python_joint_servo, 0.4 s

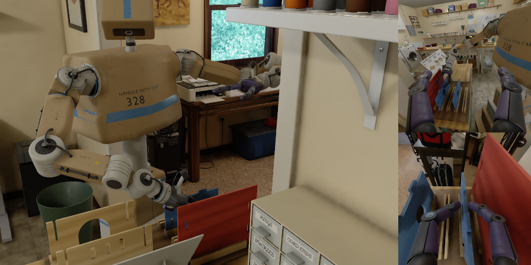R joints 49 45 -62 87 -36 6 137, 503 -155 143, 40 74 -54, 89 -44 6, 14, tips 0 -15 146, 0 15 146. L joints 63 42 -32 88 -79 49 133, 377 133 430, -22 -97 -13, -97 23 -5, 126, tips 0 75 146, 0 -74 147. Torso joints 590. Base. Camera 1144 -951 777, -60 72 -35, 77 64 0
right.servo_j([0.850, 0.785, -1.076, 1.513, -0.633, 0.096, 2.394])
right.gripper.move(0.014)
right.move_thumb(0.000, -0.015, 0.146)
right.move_index(0.000, 0.015, 0.146)
left.servo_j([1.099, 0.730, -0.552, 1.539, -1.382, 0.847, 2.316])
left.gripper.move(0.126)
left.move_thumb(0.000, 0.075, 0.146)
left.move_index(0.000, -0.074, 0.147)
torso.move(0.590)
base.move(0.000, 0.000, 0.000)

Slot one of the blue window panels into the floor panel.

right.servo_j([0.879, 0.762, -1.091, 1.440, -0.672, 0.167, 2.369])
